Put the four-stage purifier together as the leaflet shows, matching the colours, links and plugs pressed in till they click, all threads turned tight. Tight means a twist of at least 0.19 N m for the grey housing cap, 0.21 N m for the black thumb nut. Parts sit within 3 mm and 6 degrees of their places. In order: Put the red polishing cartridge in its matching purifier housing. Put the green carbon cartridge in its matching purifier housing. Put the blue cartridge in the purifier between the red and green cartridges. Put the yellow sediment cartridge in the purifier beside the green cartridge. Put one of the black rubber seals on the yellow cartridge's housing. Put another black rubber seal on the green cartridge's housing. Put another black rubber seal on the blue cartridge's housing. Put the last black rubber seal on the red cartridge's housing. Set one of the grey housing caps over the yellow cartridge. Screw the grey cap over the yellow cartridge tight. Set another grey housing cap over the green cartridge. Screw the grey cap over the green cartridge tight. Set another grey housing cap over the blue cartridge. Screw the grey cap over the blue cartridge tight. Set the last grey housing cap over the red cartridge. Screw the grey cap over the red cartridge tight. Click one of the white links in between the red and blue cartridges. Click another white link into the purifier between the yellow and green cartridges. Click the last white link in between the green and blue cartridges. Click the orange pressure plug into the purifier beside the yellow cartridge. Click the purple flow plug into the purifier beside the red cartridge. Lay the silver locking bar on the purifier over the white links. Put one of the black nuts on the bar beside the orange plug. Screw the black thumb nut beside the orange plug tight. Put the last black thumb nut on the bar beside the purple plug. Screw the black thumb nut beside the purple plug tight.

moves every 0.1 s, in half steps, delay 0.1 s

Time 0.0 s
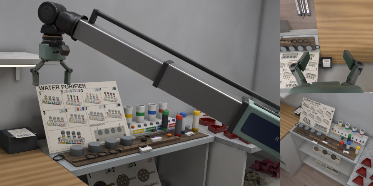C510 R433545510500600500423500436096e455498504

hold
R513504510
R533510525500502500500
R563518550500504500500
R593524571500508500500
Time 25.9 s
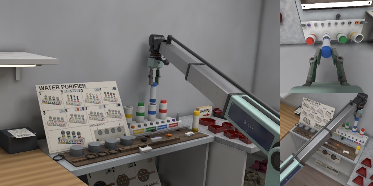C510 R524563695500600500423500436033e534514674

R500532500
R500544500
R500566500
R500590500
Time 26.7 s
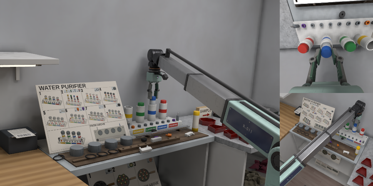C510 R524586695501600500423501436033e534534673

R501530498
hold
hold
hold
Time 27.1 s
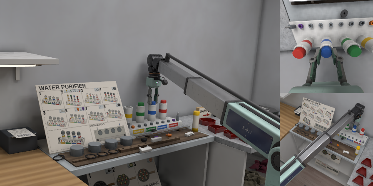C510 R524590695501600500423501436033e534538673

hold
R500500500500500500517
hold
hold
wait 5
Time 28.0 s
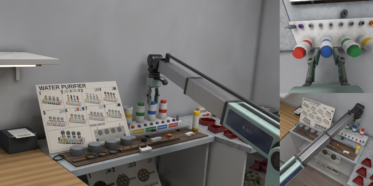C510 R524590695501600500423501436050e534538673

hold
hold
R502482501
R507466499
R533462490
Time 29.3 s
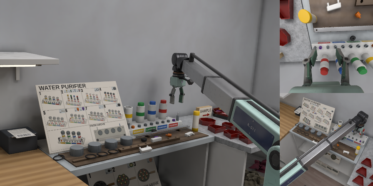C510 R562586682500600500423500436058e569535659

R629506454
R603506464500500500500
R572504475
R539502485
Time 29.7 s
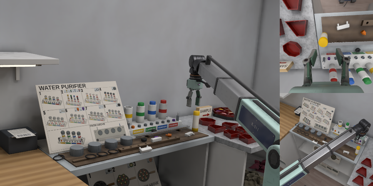C510 R581587675500600500423500436058e586536651

hold
R505500498
hold
hold
hold
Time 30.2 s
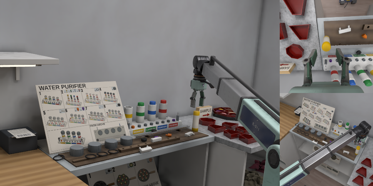C510 R583587675500600500423500436058e588536651

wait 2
R500520500
R502540501
R502552501
R502548501
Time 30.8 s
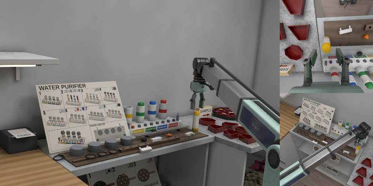C510 R583592675500600500423500436058e588540651

R500532500
hold
hold
hold
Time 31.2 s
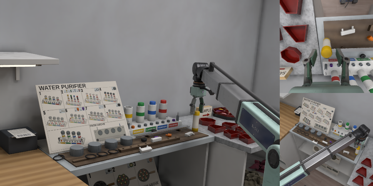C510 R583596675500600500423500436058e588544650

R500500500499500502460
R500500500499500502460
R500500500500500500460
R500500500500500500460
R500500500500500500460
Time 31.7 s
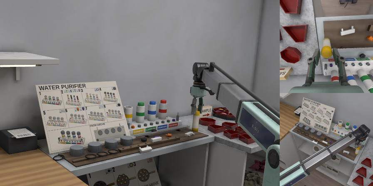C510 R583596675500600500423500436033e588544651

hold
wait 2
R496478498
R489454500
R462422497
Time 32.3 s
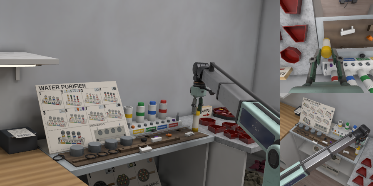C510 R583594675500600500423500436033e588541651

R433400495
R403388493
R386384492
R371398492
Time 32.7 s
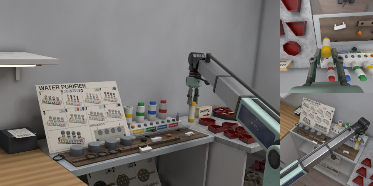C510 R572578674500600500423500436033e575526650

R358418490
R345446489
R337468488
R333484488
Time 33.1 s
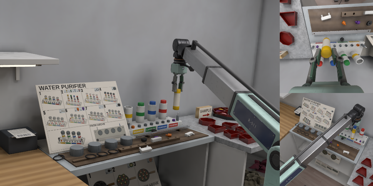C510 R548565672500600500423500436033e553516650

R331492487
R330496489
R331496487
R335496489
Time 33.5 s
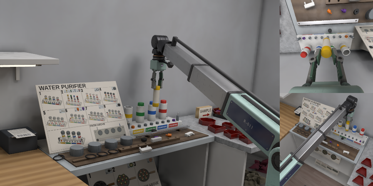C510 R520564670500600500423500436033e528515649

R345496489
R375498491
R411498494
R451498496
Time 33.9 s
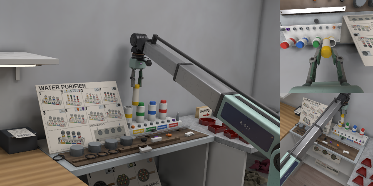C510 R496563669500600500423500436033e507514649

R479500497
hold
hold
hold
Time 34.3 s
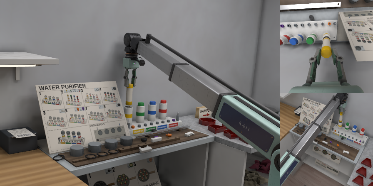C510 R491563668500600500423500436033e505514648

R500498500
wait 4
R500498500
hold
hold
R501510498501500498500
R501520498
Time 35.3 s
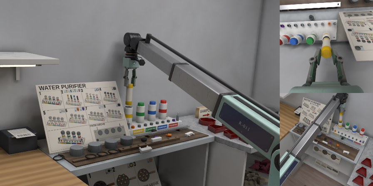C510 R491563668500600500423500436033e505514648

R501534498
R500544500
R500566500
R500588500
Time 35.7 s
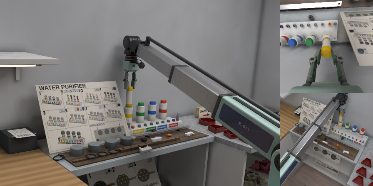C510 R491569668500600500423501436033e505520648

R500602500
R500598500
R500578500
R500554500
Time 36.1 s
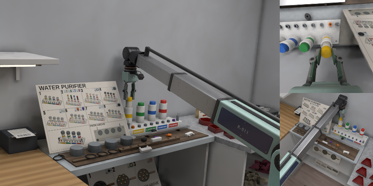C510 R491585668501600500423501436033e505534648

hold
R501512498
hold
R500500500
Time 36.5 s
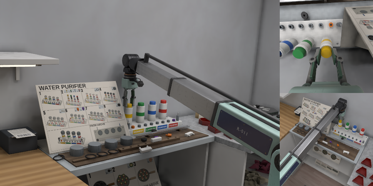C510 R491590668500600500423501436033e505538647

hold
hold
R500500500500500500517
hold
hold
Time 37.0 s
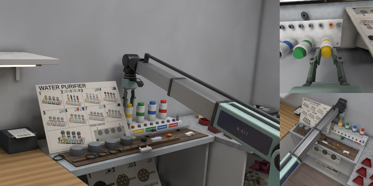C510 R491590668500600500423501436041e505538647

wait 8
R500502500
hold
hold
R500474500
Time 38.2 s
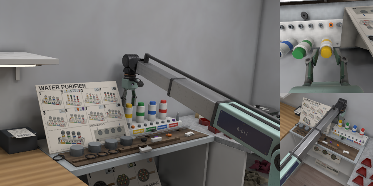C510 R491590668500600500423501436050e505538647

R499446497500498500500
R498408484500494500500
R496390463498488499500
R492402429500478500500
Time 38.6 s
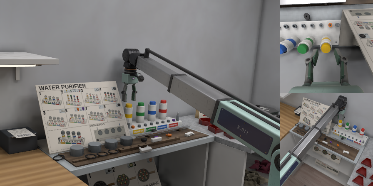C510 R491578666500600500425501434050e505527646

R488428392500466500500
R485462365500458500500
R483484349498454499500
R483494344498452499500
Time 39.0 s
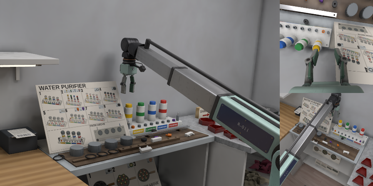C510 R489569646500600500441501419050e503519627

R484498342498450499503
R484500342500450500500
R482500342500450500500
R482500342499450502500
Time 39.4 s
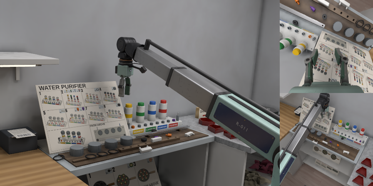C510 R486569620501600501466501406053e502520602

R482500342497450501500
R484502342498450499500
R482504342498452499500
R483516349500454500500
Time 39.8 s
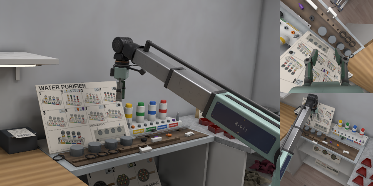C510 R483569593500600500494500400053e501521578

R485534360497456501500
R490572393497466501500
R493608427498476499500
R496638463
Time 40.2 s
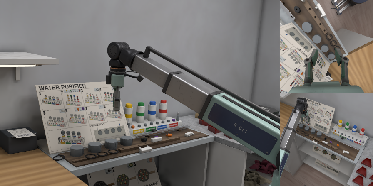C510 R481578574500600500515500401053e500530560

R496650483
R500650496
R501640498499500502500
R501612498
